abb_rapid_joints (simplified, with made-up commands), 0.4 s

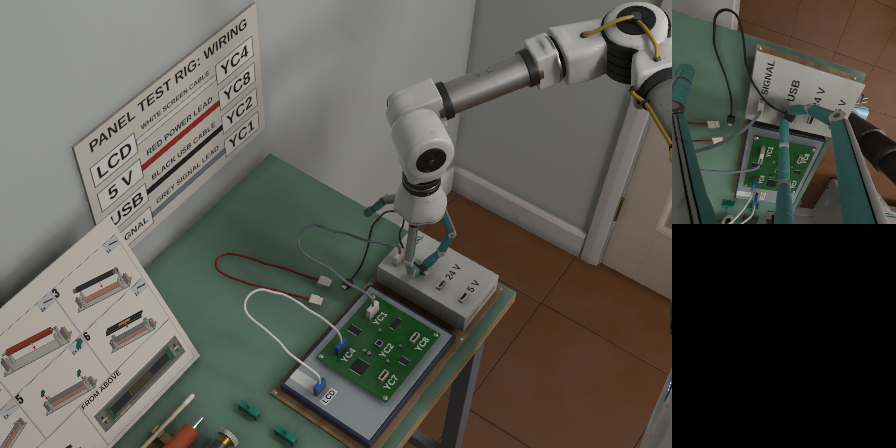R joints 98 55 -109 100 -88 78 68, 485 -243 73, -4 -1 -100, -92 40 3, 92, tips 0 -132 181, 11 7 201, -11 6 200. Torso joints 391. Base. Camera 142 731 1437, 29 -56 -78, -89 -46 0
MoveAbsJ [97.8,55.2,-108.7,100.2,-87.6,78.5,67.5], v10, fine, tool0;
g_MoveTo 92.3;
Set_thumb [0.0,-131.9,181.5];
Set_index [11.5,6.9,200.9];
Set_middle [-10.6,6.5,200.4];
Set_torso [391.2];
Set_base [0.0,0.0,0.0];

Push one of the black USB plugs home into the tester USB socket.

MoveAbsJ [96.9,55.0,-108.9,99.8,-88.1,77.5,67.3], v20, fine, tool0;
g_MoveTo 77.1;
Set_thumb [0.0,-131.4,181.1];
Set_index [-1.3,5.2,196.9];
Set_middle [2.2,5.7,196.4];
Set_base [0.0,0.1,0.0];
